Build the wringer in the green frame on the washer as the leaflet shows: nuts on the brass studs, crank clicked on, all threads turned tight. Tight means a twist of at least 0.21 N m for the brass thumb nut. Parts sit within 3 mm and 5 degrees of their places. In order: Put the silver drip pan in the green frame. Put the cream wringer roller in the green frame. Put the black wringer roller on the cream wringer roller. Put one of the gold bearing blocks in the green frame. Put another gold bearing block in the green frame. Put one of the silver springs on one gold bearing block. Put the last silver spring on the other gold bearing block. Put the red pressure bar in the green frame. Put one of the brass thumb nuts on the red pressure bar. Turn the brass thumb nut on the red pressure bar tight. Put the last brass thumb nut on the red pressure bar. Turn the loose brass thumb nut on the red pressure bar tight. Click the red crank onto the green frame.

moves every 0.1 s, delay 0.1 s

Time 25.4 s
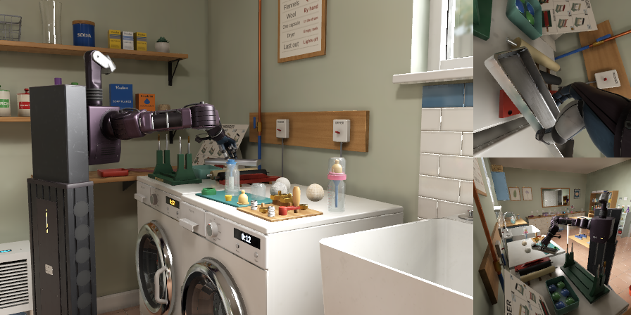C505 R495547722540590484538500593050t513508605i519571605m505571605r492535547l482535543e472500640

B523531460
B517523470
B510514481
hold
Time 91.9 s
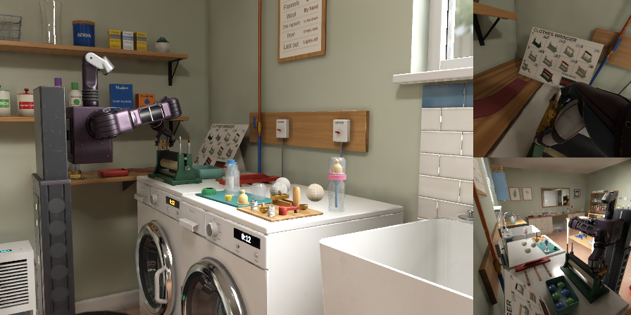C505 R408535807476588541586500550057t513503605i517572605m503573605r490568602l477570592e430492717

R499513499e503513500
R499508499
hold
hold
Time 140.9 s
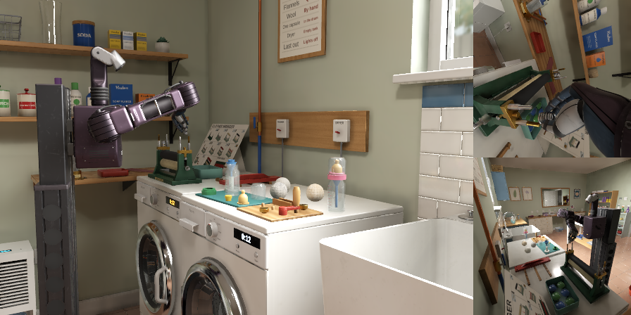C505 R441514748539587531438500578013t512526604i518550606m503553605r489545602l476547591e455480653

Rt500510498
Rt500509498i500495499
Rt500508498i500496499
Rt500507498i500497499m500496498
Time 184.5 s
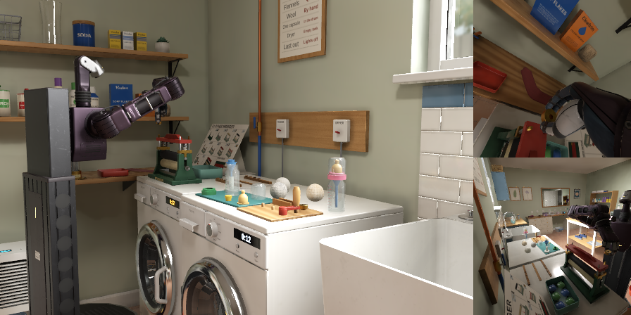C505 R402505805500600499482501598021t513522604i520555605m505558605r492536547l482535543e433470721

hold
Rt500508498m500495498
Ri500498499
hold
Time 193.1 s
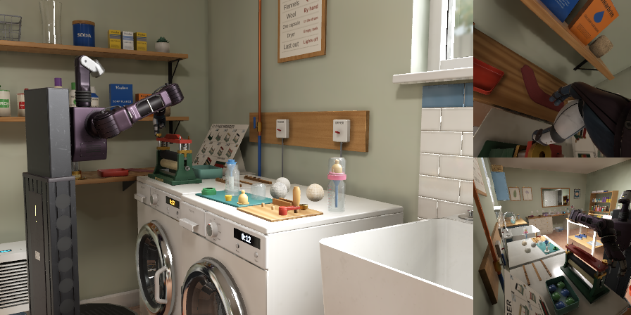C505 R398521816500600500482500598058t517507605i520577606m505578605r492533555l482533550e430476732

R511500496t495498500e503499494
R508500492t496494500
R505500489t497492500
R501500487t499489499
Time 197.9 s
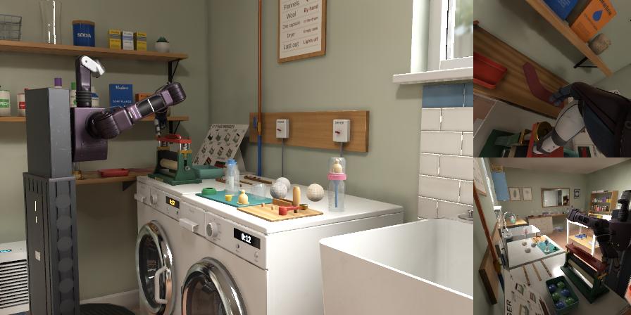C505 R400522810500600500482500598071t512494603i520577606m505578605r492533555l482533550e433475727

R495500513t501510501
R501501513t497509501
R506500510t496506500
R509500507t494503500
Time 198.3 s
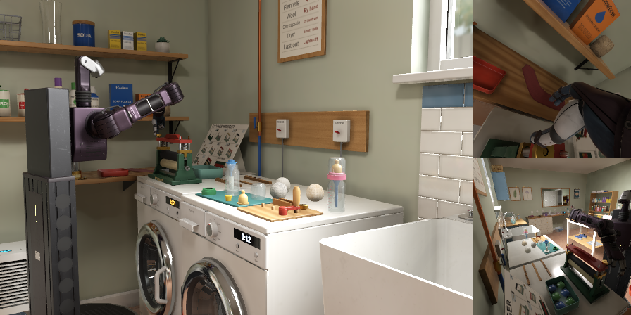C505 R398522815500600500482500598062t519503605i520577606m505578605r492533555l482533550e430476731

R511500503t493501500
R512501499t492499500
R511501494t492496500
R509501490t492493499
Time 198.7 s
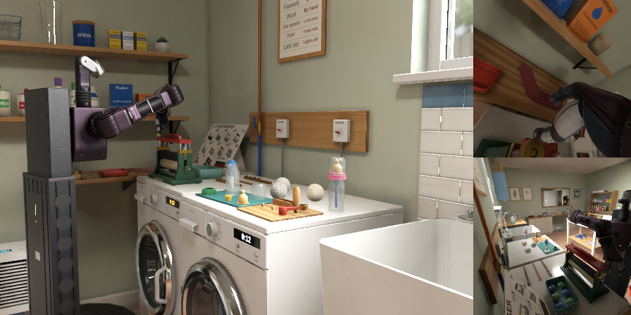C505 R401522817500600500482500598056t517509605i520577606m505578605r492533555l482533550e431477732

R504501487t494490499
R499501486t497487499
R493500487t501486499
R489499490t505487499
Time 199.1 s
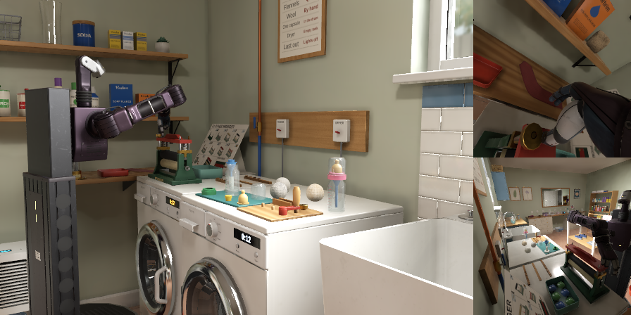C505 R404522813500600500482500598057t505507604i520577606m505578605r492533555l482533550e433477728

R486499495t508491500e496492500
R485500500t510496500
R486500506t511501501
R488500510t510505501
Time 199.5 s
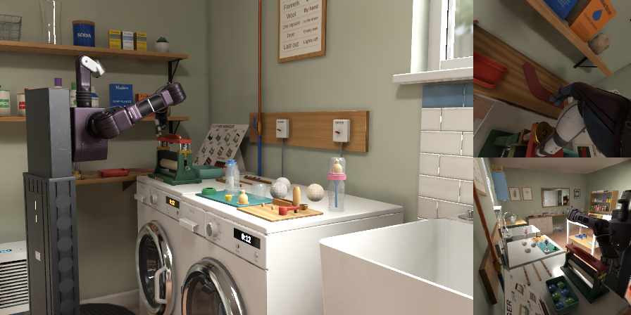C505 R400522811500600500482500598073t506492603i520577606m505578605r492533555l482533550e433475727

R494500513t507508502
R499500514t502509501
R505500511t498509501
R509500508t495509501
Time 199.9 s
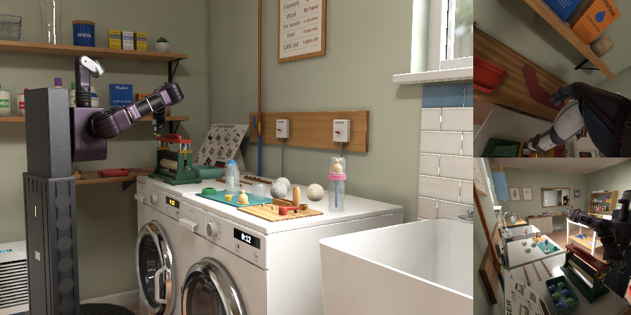C505 R397522815500600500482500598070t520495604i520577606m505578605r492533555l482533550e430476731

R512500504t493507501
R513501500t491505500
R512501494t489501500
R510501491t488497499
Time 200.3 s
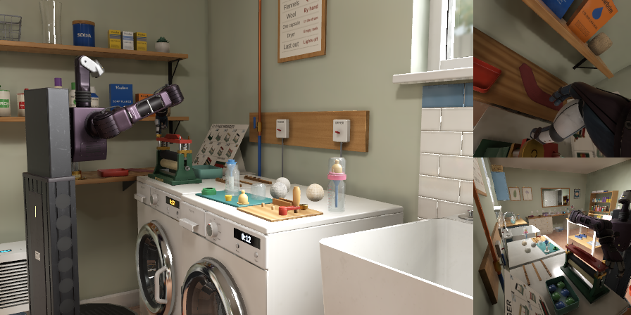C505 R401522817499600500482500598057t521507605i520577606m505578605r492533555l482533550e431477732

R506501491t488492499
Rt489487499
Rt492483499
Rt496483499
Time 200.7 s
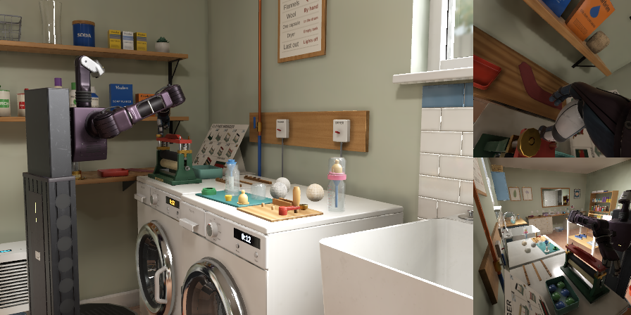C505 R403522815500600500482500598052t509512604i520577606m505578605r492533555l482533550e433477729

R499500499t501488499
R498500499t503493499
R498500497t506501501
R498500494t507505502
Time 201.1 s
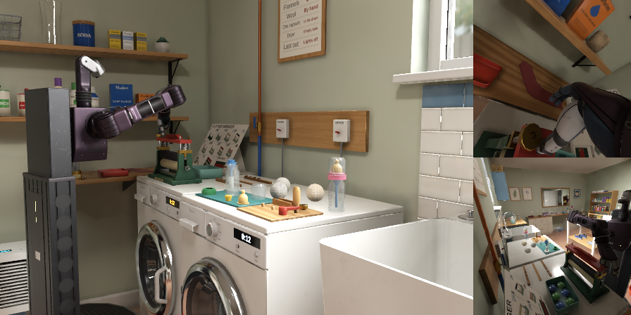C505 R404522814500600500482500598070t506495603i520577606m505578605r492533555l482533550e433478729

R497499494t507506502
R495499494t508505501
R493499495t509503501
R491500496
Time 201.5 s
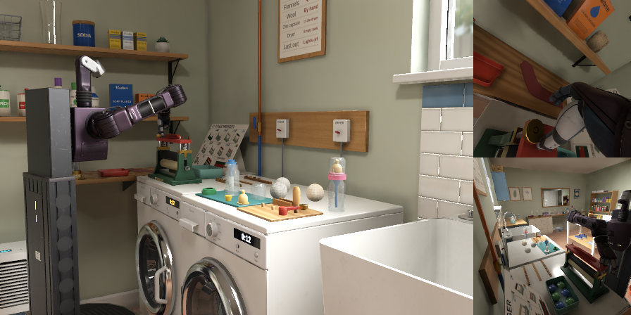C505 R404522812500600500482500598064t507501604i520577606m505578605r492533555l482533550e434477727

R490500496t512500501
R489500497t514499500
R487500498t517498500
R497499499500500500500t519498500
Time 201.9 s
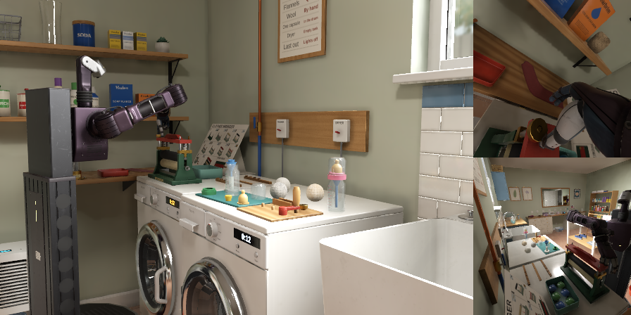C505 R403522811500600500481500598061t504504604i520577606m505578605r492533555l482533550e434477727

Rt522499501
Rt522499501
Rt520499500
Rt521499500
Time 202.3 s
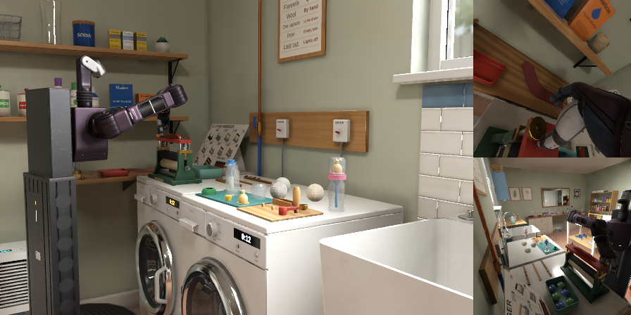C505 R404522811500600500480500598063t508502604i520577606m505578605r492533555l482533550e434477726

Rt521499499
R493499498t517501500m500498500
R492494496t507504500i500491500m500495500
R492487494500502500500t504505500
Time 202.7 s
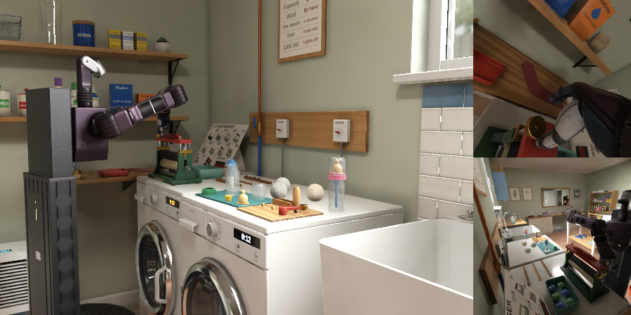C505 R404522811500600500480500598062t510502604i520577606m505577605r492533555l482533550e434477726

R492487487t503504500i500497499m500495499
R494493479t502501501i500498500m500495500
R499505481t500504501i500498500m500498500
R501512490t500508500i499494500m500496500r500500499l500500499
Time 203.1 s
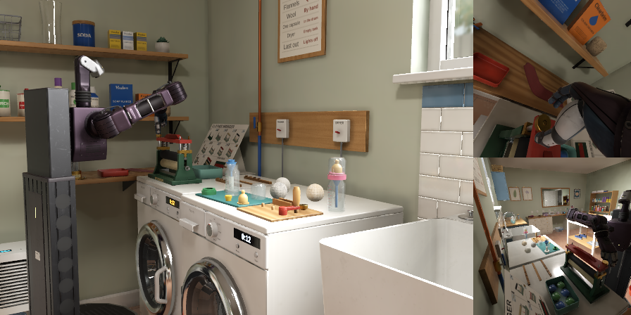C505 R402519804500600500482500598054t512504605i520571605m505571605r492533555l482533550e435475722

R500511498t500503500i500499500m500498500r499500500l500500501
Rt500502500
R498501500t500500499r500500501l500500501
Rt500501500
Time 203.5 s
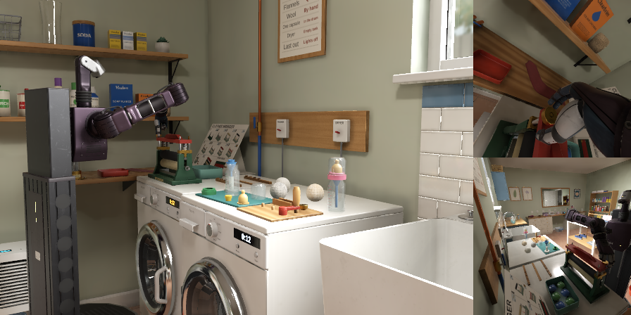C505 R402523803500600500482500598047t512509605i520568606m505568605r491533555l482533550e437476720

R499500500
hold
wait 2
R499500501
hold
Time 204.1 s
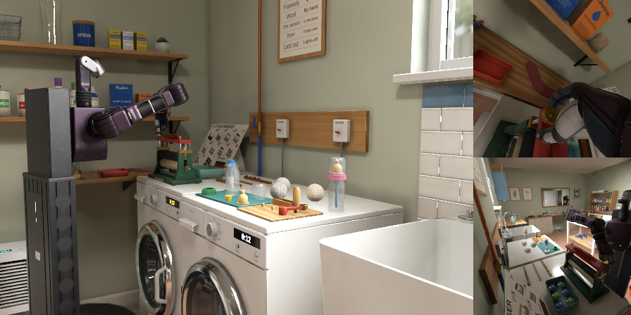C505 R402523803500600500482500598046t513510605i520569606m505568605r492533556l482533550e437476720

hold
hold
R498499501t500504500i500495500m500495500
R498498502
Rt500504500i500495500m500495500
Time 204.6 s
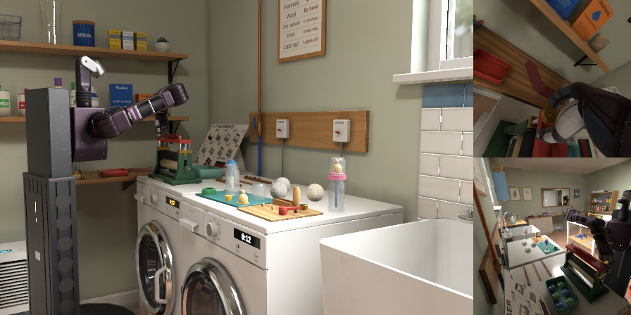C505 R403523803500600500482500598045t513510605i520568606m505568605r492533556l482533550e437477720

Rt500505500i500494500m500495500
Ri500494500m500495500
Rt500505500i500494500m500495500
Rt500505500i500494500m500495500
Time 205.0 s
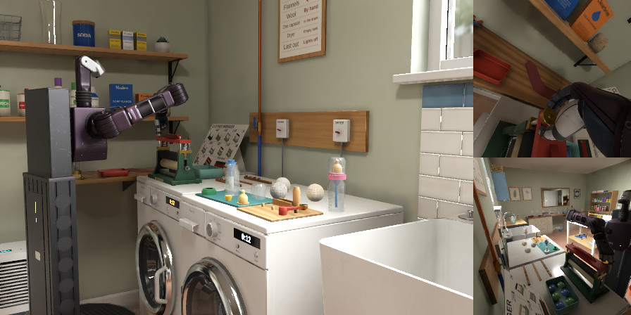C505 R402522804500600500482500598032t513516605i520560606m505561605r492533556l482533550e437476721

Rt500506500i500494500m500495500
Rt500503500i500494500m500495500
Rt500503499i500498499m500499499
Rt501516495i499492497m500494497r500500499l500500499
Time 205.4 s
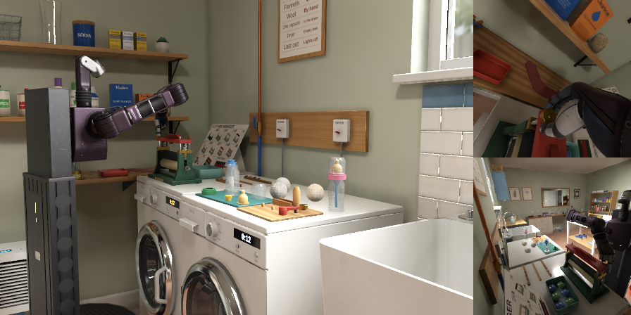C505 R402522804500600500482500598024t513518605i521555606m505556606r492533556l482533550e437476721

Rt503529490i498486495m499488495r500500497l500500498
Rt504537484i497482493m499484493l501500498
Rt503535485l501500498
Ri496482493m500484493r500500498l501500498
Rr500500498
Ri497481493r500500498l500500498
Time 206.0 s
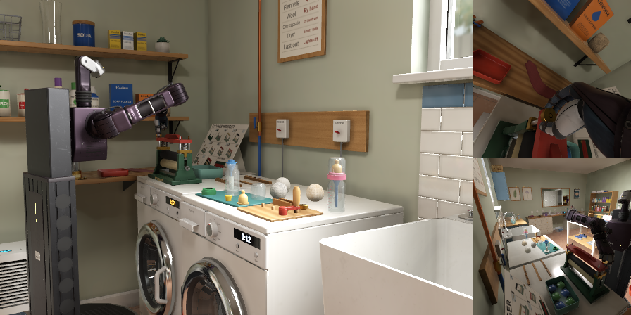C505 R402522804500600500482500598020t514522605i520554605m505555605r492533552l483533547e437476721

hold
Rr500500498l500500498
R498500501500502500500
R498500501500508500500
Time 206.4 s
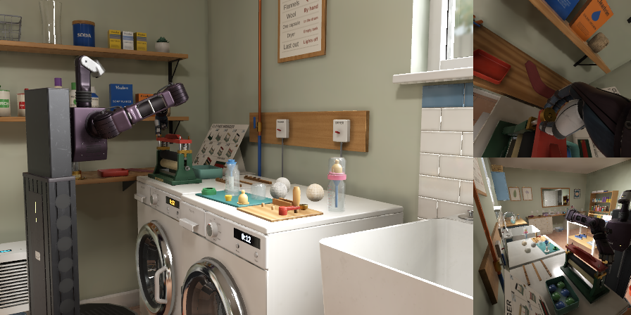C505 R403522804500600500482500598020t514521605i522553605m506555605r492533550l482533545e437476721

R498500500500513500500t502535484i495483493r500501498l500501498e493487501
R498500500500515500500
R499499501500515500500
R500499501500515500500
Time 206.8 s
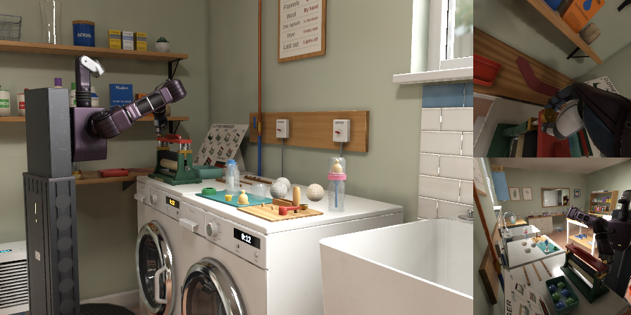C505 R402522804500600500500500600020t510522604i521553605m506556605r492534548l482534544e434472721

R500500501500515500500t508535484m498483492r499501499l500501500
R500499501500515499500
R501499500500515499500t511535484m498482491
R501499500500515500500
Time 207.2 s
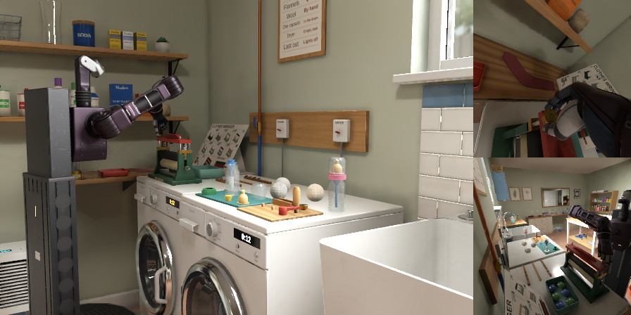C505 R402522804500600500520500598019t507522604i520552605m505556605r491535547l482534543e432469722

R501499500500515500500t512535484r500501499l500501499e489489505
R501499500500515500500
R501499500499516500500
R501499500499516500500t513535484m499481491
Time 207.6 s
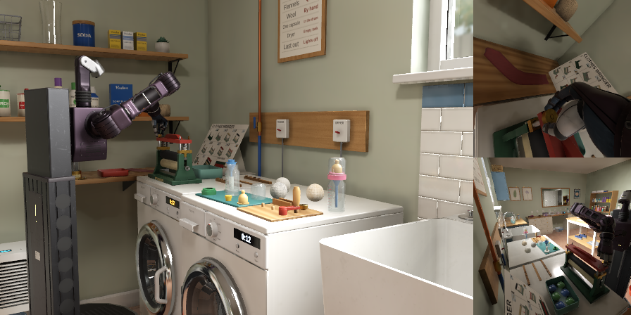C505 R402522804500600500539500592019t508522604i520551605m505556605r491536547l482535542e428465724

R502499499500514500500
R502499499500510499500
R502499499500508499500t515535484
R502499499500506500500
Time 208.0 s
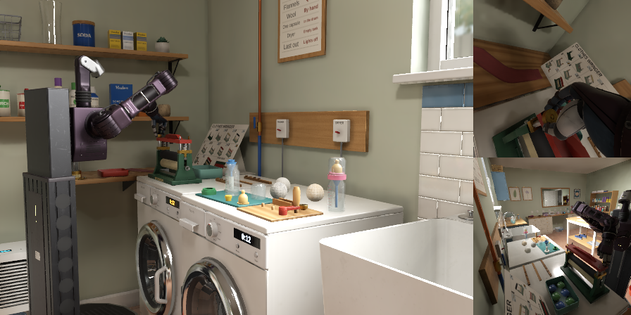C505 R402522804500600500553500585019t508522604i521551605m507557605r492536547l482536542e425463727

R502499499500506500500t515535483m497480490
R502499499500506500500
R501499499500506500500
R502499498500506500500
